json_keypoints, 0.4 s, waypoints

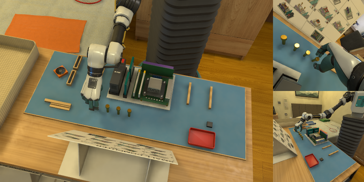R 564 -531 61, 0 0 -100, 94 -34 0, 30, tips 15 25 124, 23 69 125, 6 69 125, -10 40 66, -21 39 59. Base. Camera 1211 -505 1113, -54 12 -83, 15 99 5
{"arm": {"points": [563.6, -530.3, 180.8, 540.7, -522.2, 60.7, 587.5, -539.0, 60.9], "thumb": [14.7, 24.7, 124.3], "index": [23.5, 69.3, 125.1], "middle": [6.5, 69.4, 125.4], "ring": [-9.9, 40.2, 66.5], "little": [-20.9, 39.3, 59.2]}, "base": [0.0, 0.0, 0.000]}

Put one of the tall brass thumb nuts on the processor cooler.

{"arm": {"points": [563.7, -530.2, 181.2, 547.4, -524.4, 61.1, 580.9, -536.5, 61.2], "thumb": [14.8, 32.0, 124.4], "index": [23.5, 62.4, 125.1], "middle": [6.5, 59.8, 125.5], "ring": [-9.9, 40.3, 66.7], "little": [-20.6, 39.3, 59.1]}}
